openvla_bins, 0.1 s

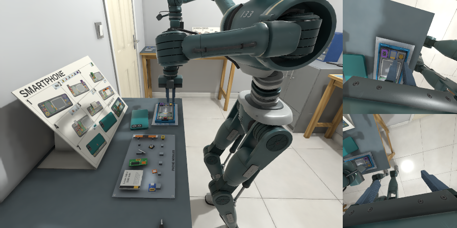R 18 -378 943, 0 86 50, 3 -50 86, 110. L -3 -71 860, 1 86 51, 100 1 -2, 16. Base. Camera 1280, 0 -86 -50

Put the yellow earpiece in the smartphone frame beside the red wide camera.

128 128 128 128 128 128 255 126 138 111 128 128 128 36 128 128 128
